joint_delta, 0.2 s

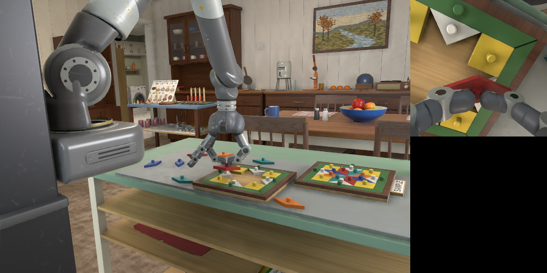R joints 21 33 18 119 -24 35 -119, 518 -34 72, -1 4 -100, -46 89 3, 4, tips 0 -16 158, 30 110 169, 0 12 160, -30 120 161. Torso joints 738. Base. Camera -268 -619 357, 75 64 -19, 64 -77 -4

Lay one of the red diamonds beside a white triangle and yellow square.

R511512494489491497487496t500505497i500504496m500493496r500505495 B500500500
